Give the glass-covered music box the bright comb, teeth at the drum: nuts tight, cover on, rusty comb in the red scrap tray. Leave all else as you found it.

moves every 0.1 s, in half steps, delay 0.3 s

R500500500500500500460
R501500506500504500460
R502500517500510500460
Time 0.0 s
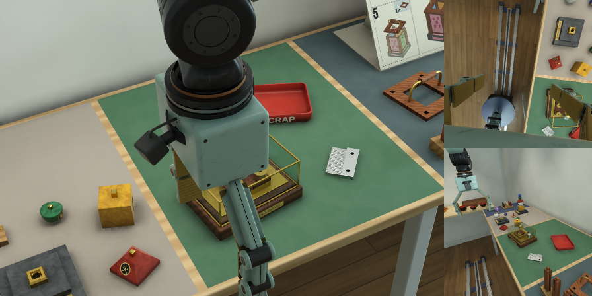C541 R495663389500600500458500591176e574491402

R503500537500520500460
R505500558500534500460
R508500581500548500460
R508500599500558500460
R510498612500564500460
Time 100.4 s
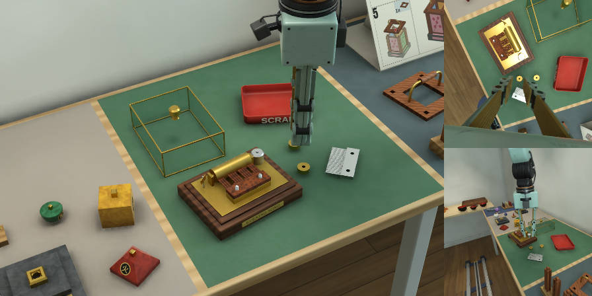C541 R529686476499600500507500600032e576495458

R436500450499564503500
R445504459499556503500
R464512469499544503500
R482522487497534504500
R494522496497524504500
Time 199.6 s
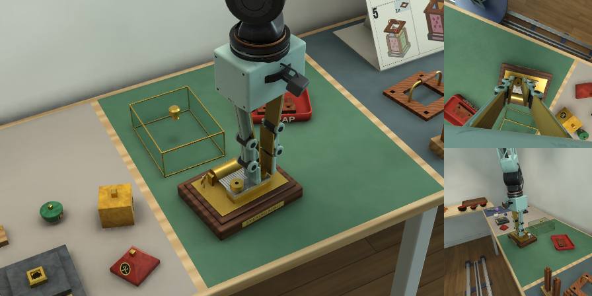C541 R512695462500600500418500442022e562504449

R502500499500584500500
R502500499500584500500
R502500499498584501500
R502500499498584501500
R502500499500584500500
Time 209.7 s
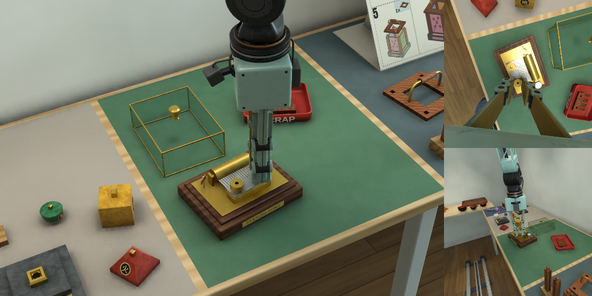C541 R511695462500600500500500600022e562504448

R502498499499578498500
R502498499500578500500
R502498499500580500500
R502498499500578500500
R502498499497580499500
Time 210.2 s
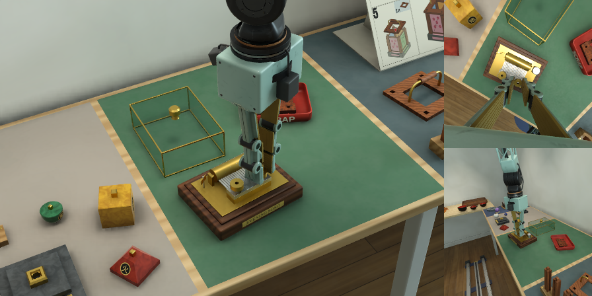C541 R512695462500600500567500574022e562504449

R502498499498580501500
R502498499500580500500
R502498499500578500500
R502498499498578501500
R500498500498580501500
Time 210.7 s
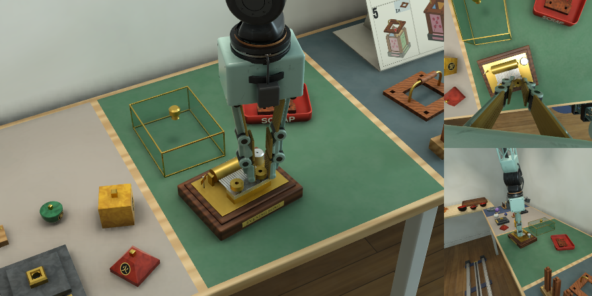C541 R512695462500600500599500511022e562504449

R500498500500580500500
R500498500501576497500
R500498500500564500500
R500498500500546500500
R500498500501526502500
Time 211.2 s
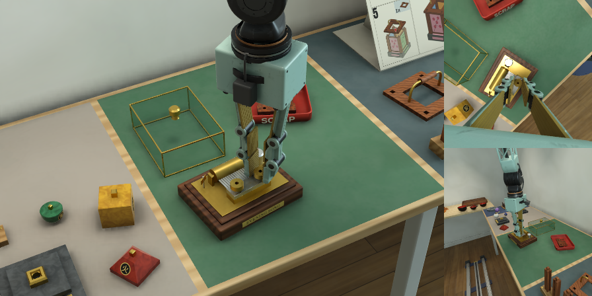C541 R512695462500600500582500443022e562504449

hold
hold
hold
hold
hold
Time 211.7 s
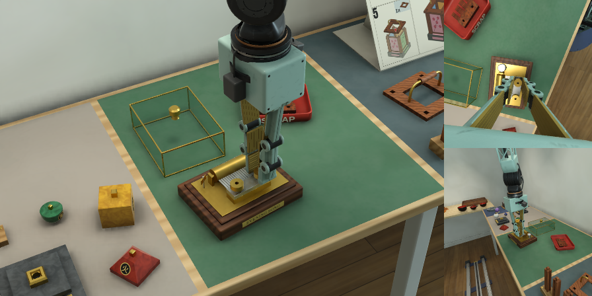C541 R512695462500600500557500418022e562504449

R500498500500500500510
hold
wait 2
R500502500
hold
hold
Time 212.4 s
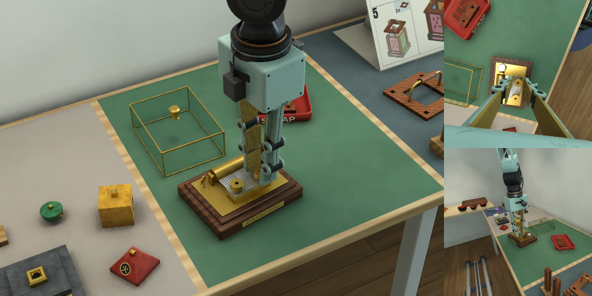C541 R512695462500600500557500418033e562504448

hold
R500486500
R498470501
R494446505
R487432514
R471436531
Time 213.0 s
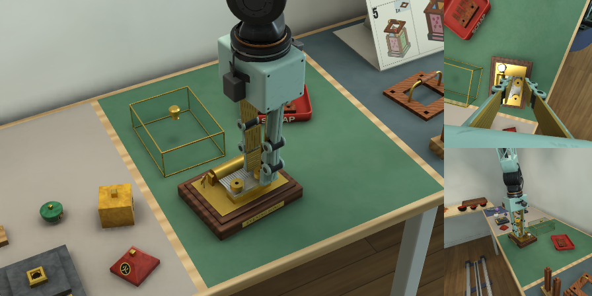C541 R512694462500600500557500418033e562504448

R453452549499500498507
R433476566
R427492576
R422502581
R420504581
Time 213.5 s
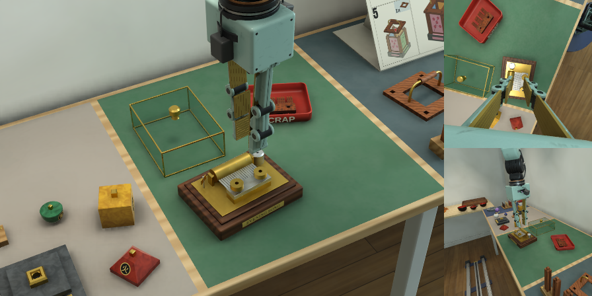C541 R506679468500600500557500418033e570497449

R420502580
R421504579
R428506575
R438512563
R458524544
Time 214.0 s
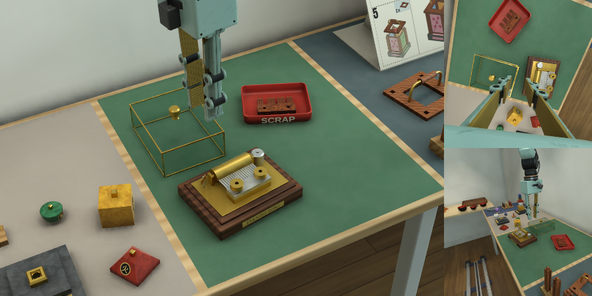C541 R486678488502600499557498418040e562508461

R474536524
R489534510
R496524502
hold
hold
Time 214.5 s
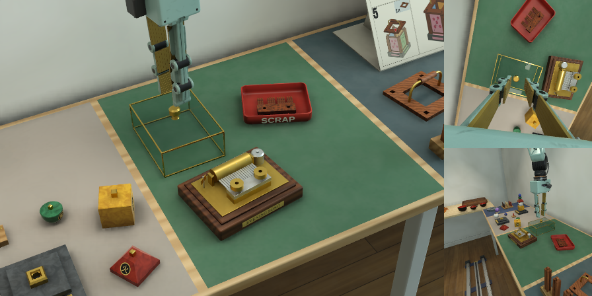C541 R473682502502600499557498418040e554521469

R500500500
hold
hold
hold
R501512502
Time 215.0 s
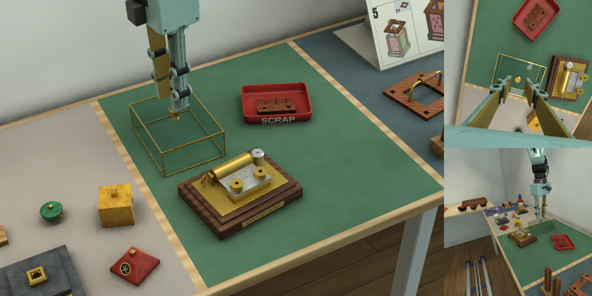C541 R472685503500600500557500418040e553522469

R501524502
R499534503
R498532501
R500526500
R502518499
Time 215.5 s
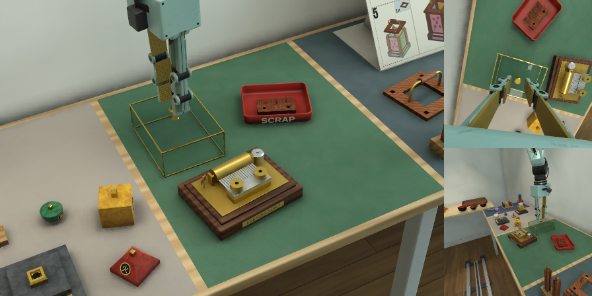C541 R472689503501600500557500418040e552523470

hold
R500502500
hold
R500500500500500500460
hold
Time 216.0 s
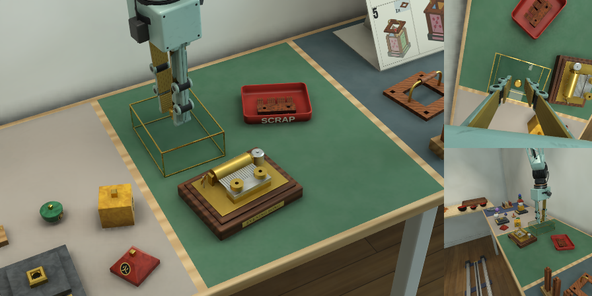C541 R472694503500600500557500418040e550527471

hold
hold
hold
hold
hold
hold
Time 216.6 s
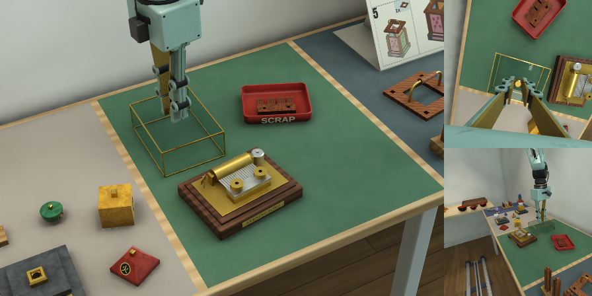C541 R472694503500600500557500418021e550527471

R500486500
R500466500
R500432500
R503406496500496500500
R510398488500486500500
R519412477500474500500
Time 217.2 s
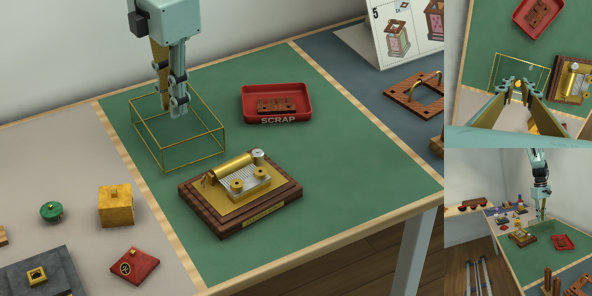C541 R472689503500600500557500418020e551525470

R531444459500456500500
R543468444499440498500
R550486436499430498500
R556494433498424496500
R556498433498422496500
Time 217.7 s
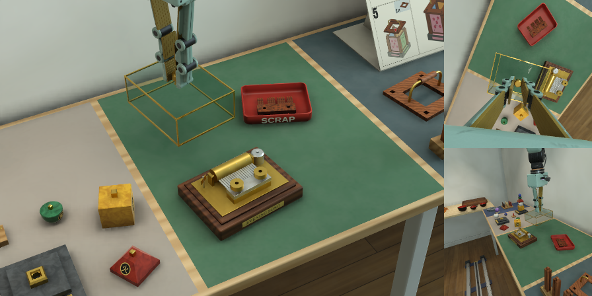C541 R477669497499600501576501435020e561510464

R555498431500422496500
R556496430500424496500
R555496431498424496500
R551496438498430496500
R544500446498438496500
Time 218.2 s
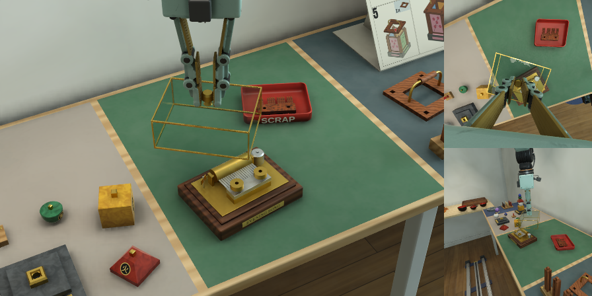C541 R491669479498600501600502501020e569499454

R532508461497450495500
R516516478498460496500
R507522492498470496500
R504522498499478498500
R500516500498486501500
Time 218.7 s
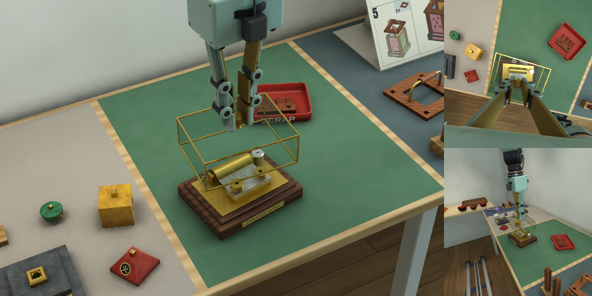C541 R502670465499600501583500555020e574493446

R500508500498492501500
R500502500500496500500
hold
hold
hold
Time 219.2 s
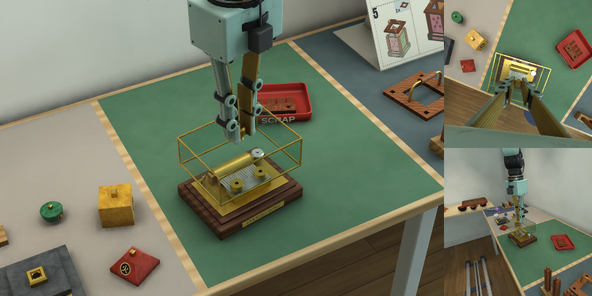C541 R503675464500600499574500568020e571495447

hold
R500510500
R497524499
R497538499
R499540498
R500536500
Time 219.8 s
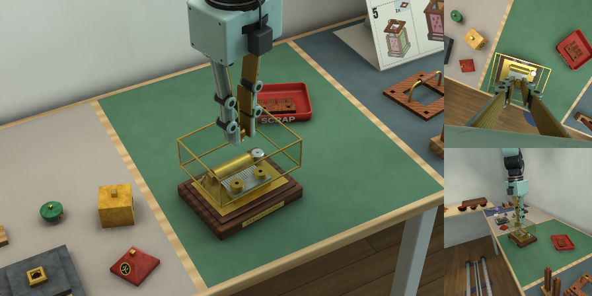C541 R503676464500600500573500568020e570496447

R500526500
R502514499
R500510500
hold
hold
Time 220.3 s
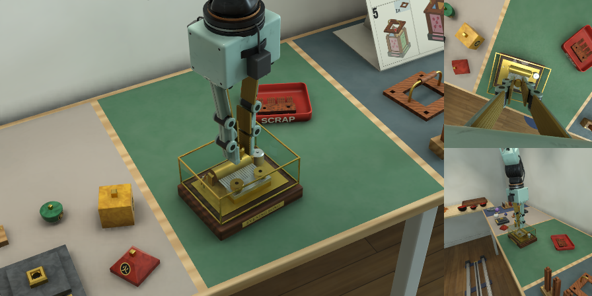C541 R502686464500600500573500568020e564502448

hold
R500502500500502500519
hold
hold
R502502499500500500500
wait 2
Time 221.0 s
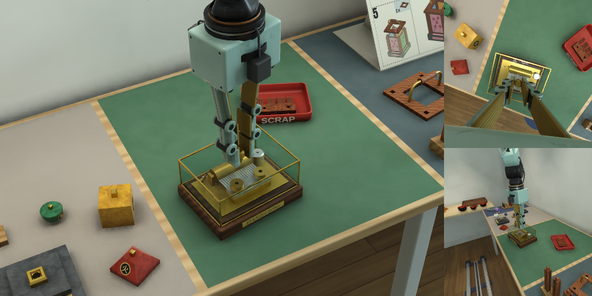C541 R502687464500600500574500568022e563503448

hold
hold
R500488500
R500472500
R500448500
R498428501500500500530
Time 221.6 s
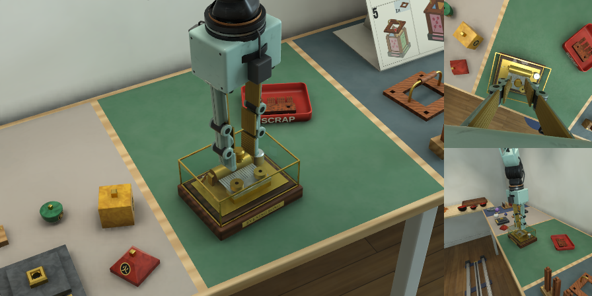C541 R503687464500600500574500568040e563503448

R500416500
R500416500
R500432500
R500448500
R500468500
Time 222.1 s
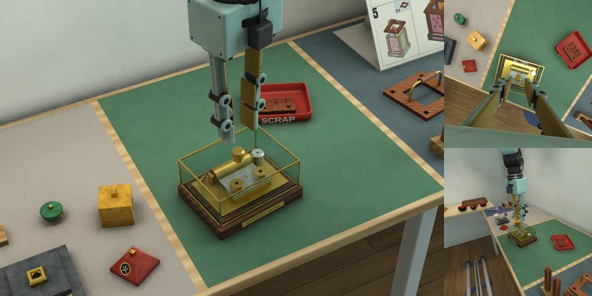C541 R503670464499600500574500568040e572494446

R498480501
R500492500
hold
hold
hold
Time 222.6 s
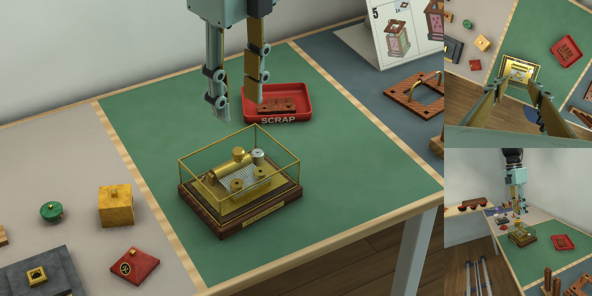C541 R502660464500600500574500568065e580488444

hold
hold
hold
hold
hold
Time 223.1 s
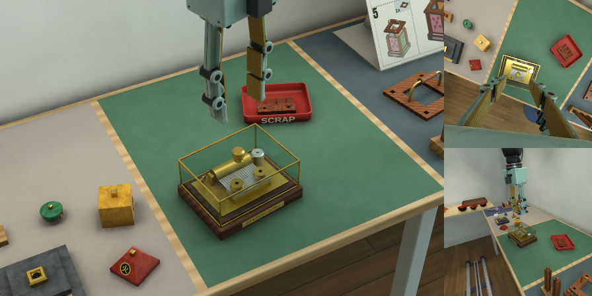C541 R503660464500600500574500568070e580488444

hold
hold
hold
hold
hold
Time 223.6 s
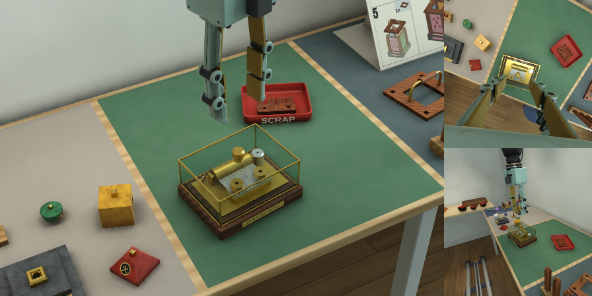C541 R503660464500600500574500568070e580488444

done
